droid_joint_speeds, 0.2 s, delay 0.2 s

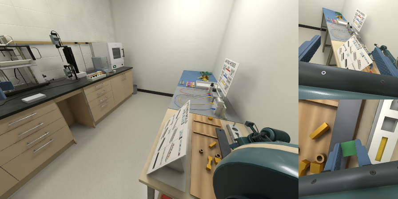R joints -37 35 62 98 -122 78 -18, 211 -657 81, 42 -16 -90, -39 -92 -2, 29. L joints 46 30 5 122 -83 79 -1, 412 139 518, 34 -94 -7, -93 -35 13, 110. Torso joints 493. Base. Camera 110 -42 598, 78 -40 -49, -46 -89 0

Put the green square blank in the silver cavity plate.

[0.27, 0.28, -0.07, -0.63, -0.33, -0.16, 0.49, 0.76, 0.01, 0.00, 0.00, -0.01, 0.00, 0.00, 0.00, 0.00, -0.003, 0.000, 0.000, 0.00]
